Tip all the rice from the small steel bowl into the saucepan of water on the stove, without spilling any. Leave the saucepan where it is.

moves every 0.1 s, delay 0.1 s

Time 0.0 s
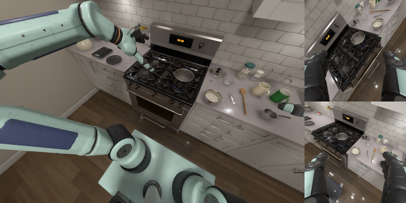C555 R612556286505557582600492500152t500408677i515590678m485590678e564543156 L493574381562564546522542412152t500592677i515409678m485409678e404535273

hold
R499502503
R498506506
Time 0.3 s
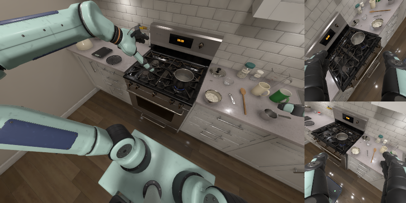C555 R612556286505557582600492500152t500408677i515590678m485590678e564543156 L493574381562564546522542412152t500592677i515409678m485409678e404535273

R495515514500501500500
R493524522499502501500
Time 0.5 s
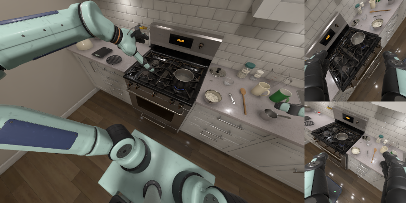C555 R611558287505557582600492500152t500408677i515590678m485590678e564543157 L493574381562564546522542412152t500592677i515409678m485409678e404535273

R492532529499503501500
R492538533500503501500
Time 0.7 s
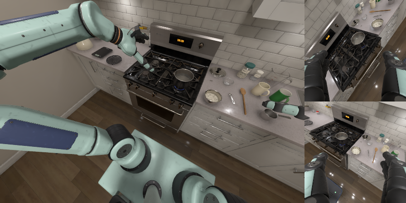C555 R609564293506558581600493498152t500408677i515590678m485590678e564541159 L493574381562564546522542412152t500592677i515409678m485409678e404535273

R493543534500504501500
R495544534500504501500
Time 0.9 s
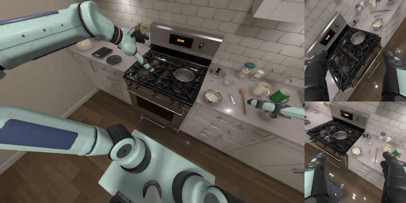C555 R608572300507558581600494496152t500408677i515590678m485590678e565538162 L493574381562564546522542412152t500592677i515409678m485409678e404535273

R497545533499503501500
R498546532499503501500
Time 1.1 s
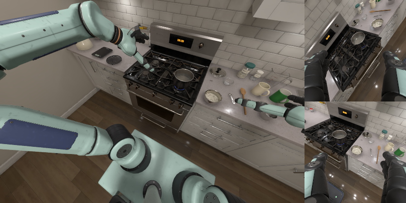C555 R607582308509559581600495493152t500408677i515590678m485590678e567535168 L493574381562564546522542412152t500592677i515409678m485409678e404535273

R500547531500504501500
R501546531500504501500
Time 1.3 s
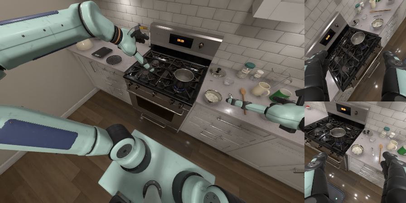C555 R607592314510560580599495491152t500408677i515590678m485590678e570530175 L493574381562564546522542412152t500592677i515409678m485409678e404535273

R503546531500503501500
R505547531500503501500
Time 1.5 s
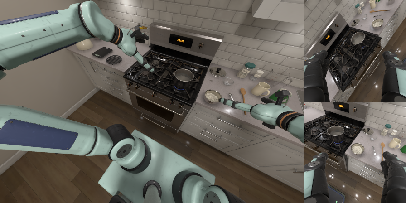C555 R607602321512560579599496488152t500408677i515590678m485590678e575527185 L493574381562564546522542412152t500592677i515409678m485409678e404535273

R506547530500504501500
R507545530500504501500
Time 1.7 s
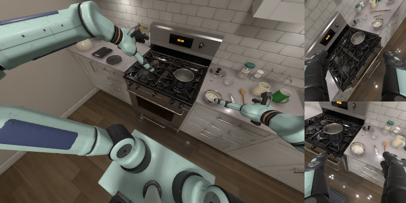C555 R608612328513560579599497486152t500408677i515590678m485590678e582524196 L493574381562564546522542412152t500592677i515409678m485409678e404535273

R507544530500503500500
R508543530500503500500
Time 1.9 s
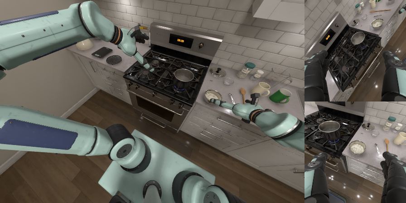C555 R610621334514561578599498484152t500408677i515590678m485590678e588523208 L493574381562564546522542412152t500592677i515409678m485409678e404535273

R509543530499504501500e531511560
R510542532499504501500e530516559
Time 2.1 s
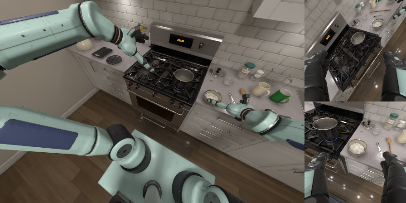C555 R612631340516561577598498481152t500408677i515590678m485590678e594524221 L493574381562564546522542412152t500592677i515409678m485409678e404535273

R511540532500504501500
R509535532500503501500
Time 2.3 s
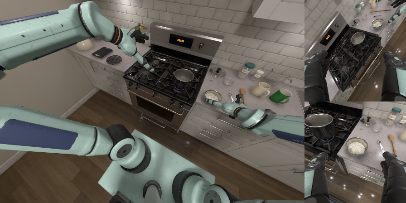C555 R614640347517562576598499479152t500408677i515590678m485590678e601527234 L493574381562564546522542412152t500592677i515409678m485409678e404535273

R507527527
R505518519500502500500
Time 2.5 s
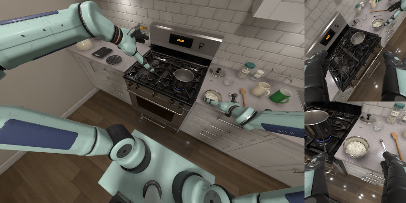C555 R616647354518563576597500477152t500408677i515590678m485590678e606532245 L493574381562564546522542412152t500592677i515409678m485409678e404535273

R503510511
R501504505
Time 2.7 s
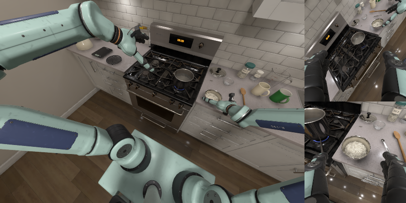C555 R617650357519563576597500476152t500408677i515590678m485590678e608535251 L493574381562564546522542412152t500592677i515409678m485409678e404535273

hold
hold
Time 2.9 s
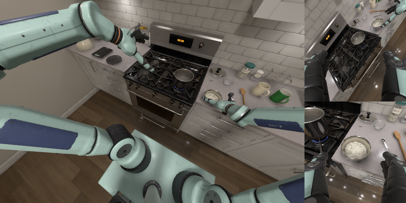C555 R617651358519563576597500475152t500408677i515590678m485590678e608535253 L493574381562564546522542412152t500592677i515409678m485409678e404535273

R501503503
R502506508t500502500i500499500m500499500
R505513517t500503501i500498501m500498501
